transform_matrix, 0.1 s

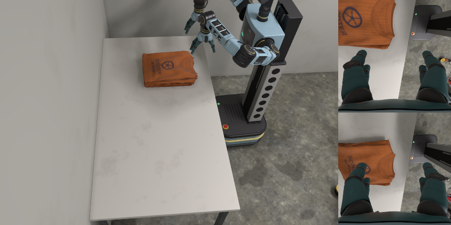R 418 -95 271, 0 0 -100, -100 0 0, 112, tips 18 -66 131, 19 66 131, -19 66 131, -19 -67 131. L 418 96 271, 0 0 -100, -100 0 0, 112, tips 18 66 131, 19 -66 131, -19 -66 131, -19 66 131. Base. Camera 843 1465 1492, -10 -60 -79, -99 14 3
right matrix: -0.003 -1.000 0.002 0.418 -1.000 0.003 -0.001 -0.095 0.001 -0.002 -1.000 0.271; gripper: 0.112; thumb: 0.018 -0.066 0.131; index: 0.019 0.066 0.131; middle: -0.019 0.066 0.131; ring: -0.019 -0.067 0.131
left matrix: -0.001 -1.000 0.002 0.418 -1.000 0.001 -0.001 0.096 0.001 -0.002 -1.000 0.271; gripper: 0.112; thumb: 0.018 0.066 0.131; index: 0.019 -0.066 0.131; middle: -0.019 -0.066 0.131; ring: -0.019 0.066 0.131
base: 0.000 0.000 0.000

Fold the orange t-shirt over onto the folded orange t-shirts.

right matrix: -0.003 -1.000 0.000 0.419 -1.000 0.003 -0.001 -0.095 0.001 0.000 -1.000 0.271; thumb: 0.019 -0.066 0.131; ring: -0.019 -0.066 0.131
left matrix: -0.001 -1.000 0.000 0.419 -1.000 0.001 -0.001 0.096 0.001 0.000 -1.000 0.271; index: 0.019 -0.065 0.131
base: -0.025 0.000 0.001
